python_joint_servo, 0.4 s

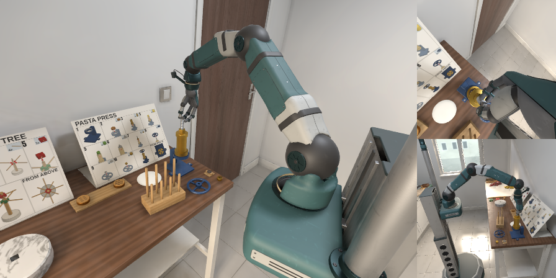R joints 30 44 70 65 74, 606 -276 1146, 15 58 -80, -19 -78 -60, 16, tips 15 31 123, 24 59 124, 6 65 125. Torso joints 792. Base. Camera 77 519 1528, 39 -80 -45, -88 -47 8
arm.servo_j([0.528, 0.774, 1.219, 1.136, 1.285])
arm.gripper.move(0.016)
arm.move_thumb(0.015, 0.031, 0.123)
arm.move_index(0.024, 0.059, 0.124)
arm.move_middle(0.006, 0.065, 0.125)
torso.move(0.792)
base.move(0.000, 0.000, 0.000)

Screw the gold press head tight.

arm.servo_j([0.501, 0.699, 1.354, 1.091, 2.110])
arm.gripper.move(0.001)
arm.move_thumb(0.017, 0.045, 0.119)
arm.move_index(0.023, 0.055, 0.123)
arm.move_middle(0.006, 0.054, 0.121)
